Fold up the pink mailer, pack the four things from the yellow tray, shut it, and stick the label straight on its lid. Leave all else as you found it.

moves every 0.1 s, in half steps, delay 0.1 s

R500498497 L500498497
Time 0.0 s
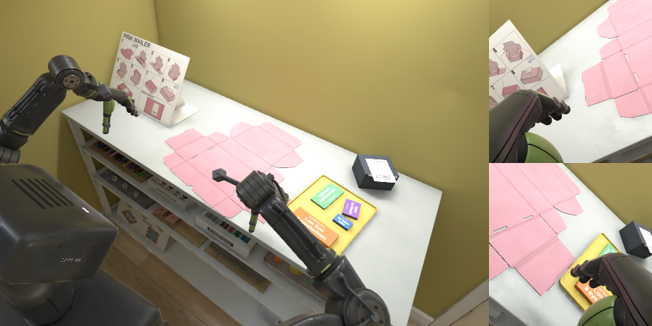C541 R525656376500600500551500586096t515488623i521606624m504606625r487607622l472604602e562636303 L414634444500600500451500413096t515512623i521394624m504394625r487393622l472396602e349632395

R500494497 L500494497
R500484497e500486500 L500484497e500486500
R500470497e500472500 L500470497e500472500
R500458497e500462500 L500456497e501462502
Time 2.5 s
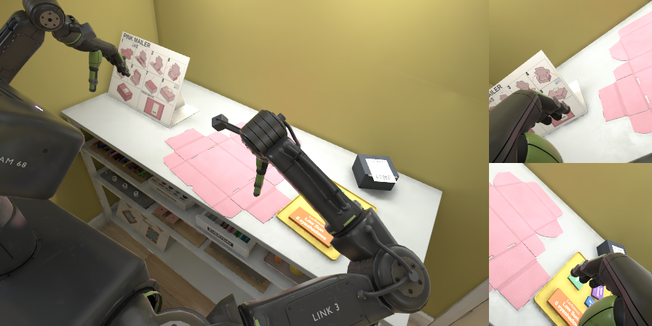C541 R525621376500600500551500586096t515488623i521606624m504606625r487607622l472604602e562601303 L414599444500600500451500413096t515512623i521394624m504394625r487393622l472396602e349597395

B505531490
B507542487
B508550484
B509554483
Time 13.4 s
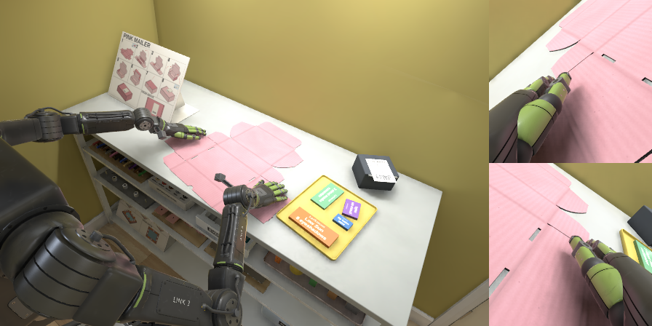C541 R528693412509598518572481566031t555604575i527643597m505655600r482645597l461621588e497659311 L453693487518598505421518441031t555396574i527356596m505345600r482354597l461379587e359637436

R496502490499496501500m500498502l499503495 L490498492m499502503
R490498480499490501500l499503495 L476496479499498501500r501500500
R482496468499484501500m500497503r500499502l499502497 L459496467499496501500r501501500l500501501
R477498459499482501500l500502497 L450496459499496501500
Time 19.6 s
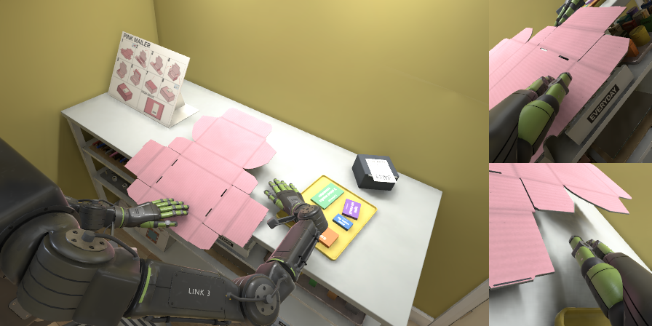C541 R545691405493595529479470593030t555604575i527643597m505654602r482642601l461622586e513641310 L448700390530594517417535456030t555396575i527357596m505346602r482355598l460377585e342668400

R494502527503500500500
R490506555507500502500
R485508567508498500500
R485508564508500500500
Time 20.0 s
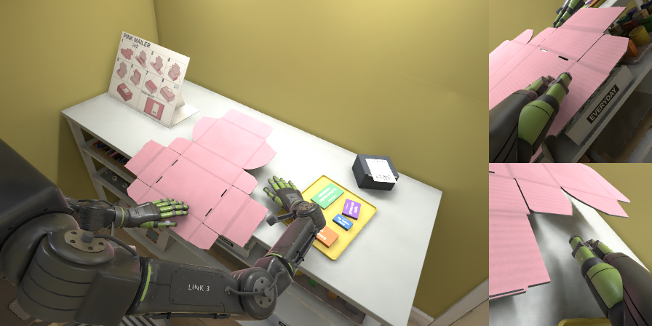C541 R544692411492595531479468592030t555604575i527643597m505654602r482642601l461622586e512642316 L448700390530594517417535456030t555396575i527357596m504347602r482355597l460377585e342668400

R478506560510500502500 Lr501500500
R469504555510500502500
R462504553510500502500
R462502550508500500500 L499496499
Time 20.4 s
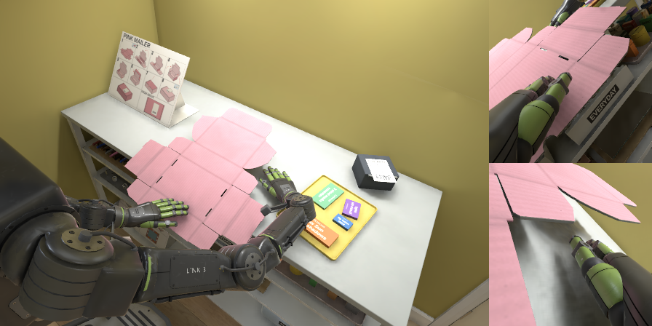C541 R540694424490592537479462590030t555604575i527643597m505654602r482642601l461622586e507642329 L448700390530594517417535456030t555396575i527357596m504347602r482355597l460377585e342668400

R476500533506500500500 L497478500
L500456503
L508450515
L520454531m500499499
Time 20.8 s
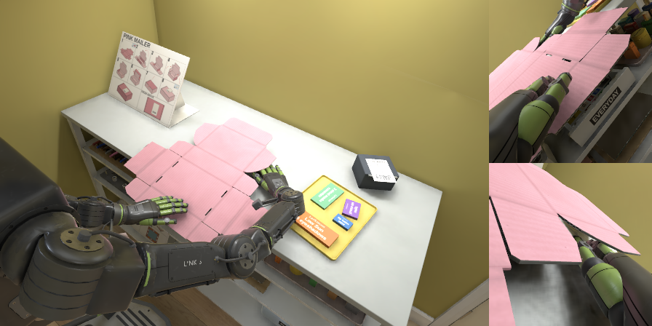C541 R535695432490591541479458588030t555604575i527643597m505654602r482642601l461622586e504643335 L448696391530594516417534455029t555396575i527357596m504349604r483355597l460377585e343668401

L530466557499500501500m500498498e532480544
L539478576497500503500e534474553
L533500573498500504500e526476541
Ri500501499 L520522552497500506500e514484525
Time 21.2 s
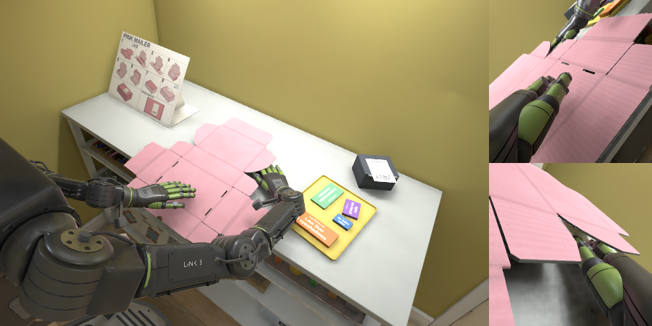C541 R535695432490591541479458588030t555604575i527643597m505654602r482642601l461622586e504643334 L455689402529595515417533455030t555396575i527357596m504347603r483355597l460377585e349665409

L508534527
L502538511499500501500
L499540501
L497542500
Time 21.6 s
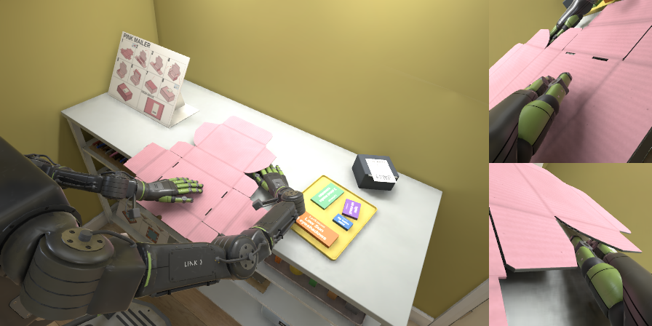C541 R535695432490591541479458588030t555604575i527644596m505654602r482642601l461622586e504643334 L458695409526595514416530455031t555396575i527357596m504345600r483354596l460377585e350663412

L496534498m500504505r499502503
Li500501502m501504505
Li500504505m501505506r499504505
Li500505506m501506507r500506507
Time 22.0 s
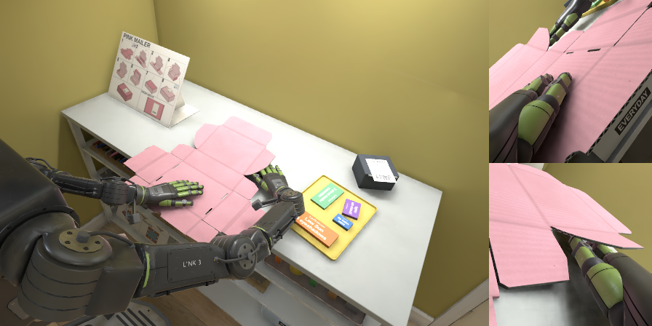C541 R535695431490591541479458588030t555604575i527643597m505654602r482642601l461622586e504643335 L458698409530594516417534456034t555396575i527353592m504342596r482351593l460376584e349664410

R496492501503500500500 Lm501506508r500507508
R471472510507490502500 Lm501506508r500506507
R447446518511478503500e506498492 Li501504505m501507509r500507508l500502502
R430426520510472502500t502500498i501500500e512492489 Li501504506m501510511
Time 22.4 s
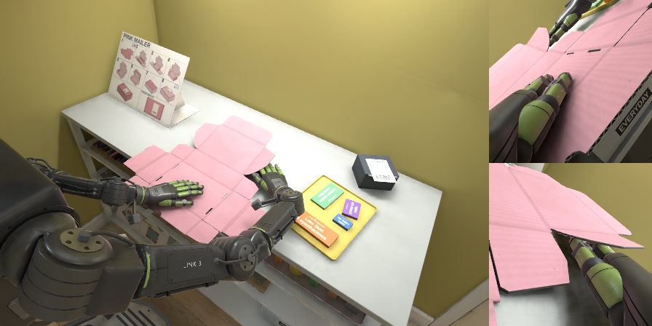C541 R533693432489590543477456587030t553604576i526644597m505654602r482642601l461622586e504643334 L458698410530594517417535456033t555396575i526354593m504342597r482352594l460376584e348664410

R424418514506470500500t504500497 Li501505506m501511512r500508509
R425420506500468500500t504500497 Li501505507m501511512r500509510
R432432496494466497500t503501498 Li501506507r500509510l501501501
R447450486488468492500l499502498 Lm501511511r500509509
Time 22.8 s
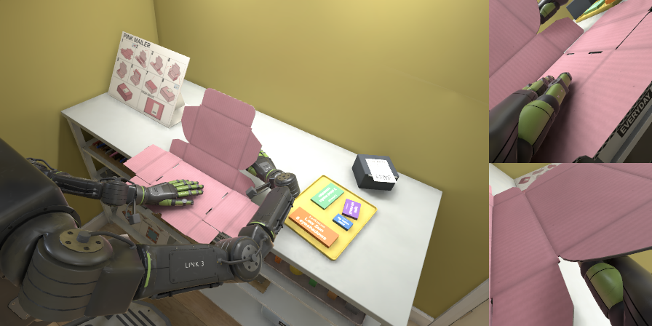C541 R518678435478588543460452578030t554604574i527644597m505654602r482642601l461622586e506641332 L458698410531594517417535456032t555396575i527355595m504344599r482353595l460377585e348664410

R455472476484470488500t502500500 Li500506507m501511512r500509509
R458496465480476483500t503499500l499502498 Lr500509509
R458516457476482479500r500499500 Li500506506r500509509l499499500
R467532460477490472500t501499501r500503496 Li500506506m501511512r500509509l499499499
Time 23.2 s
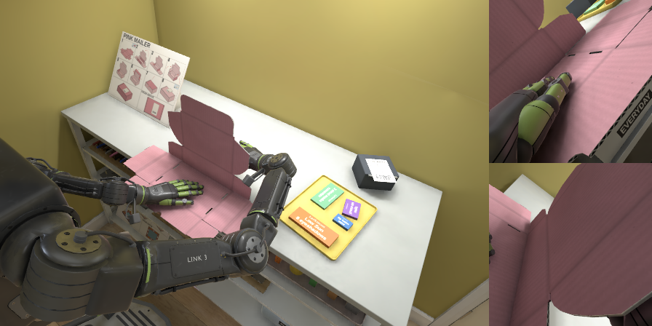C541 R508672431478593528440465572029t555605573i527644597m505654602r482642601l460624584e509636333 L458697410531594517417535456031t555396575i527356596m504345600r482355597l461378586e348664410

R477538472483494469500t502499501 Lm501512512r500509510
R484538477488498468500t504498501e511494482
R484538477492500467500e511496477 Ll500499498
R482542471501500475500t503498501e508512461 Li500505505l500498497
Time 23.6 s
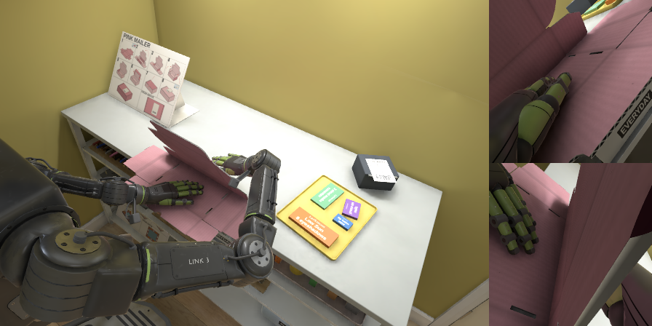C541 R503679423498599513432489572029t554605573i527644597m505654602r483642602l460623585e512635328 L459697410531593517418536456030t555396575i527357597m504346601r482355598l460379587e349664410

R478550469511500485500t500498503e503526452 Lm501512511r500508508
R484540479t500498504 Ll500498496
Rt503496506 Ll500498496
Lm502512512l499498497
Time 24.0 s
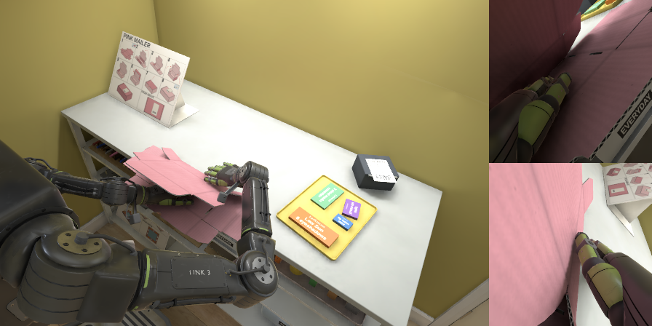C541 R501684418507598518432491573026t552608569i527644597m505654602r483642601l460623585e513638320 L459697410531594517418535456030t555396575i526357597m504346601r482355598l461379588e349664410

Rt506494507 Lm502513513l500501501
Rt505494508
Rt506493508 Lm502512512r500508507l499498497
Rt507492509 Lm502512512l499497495
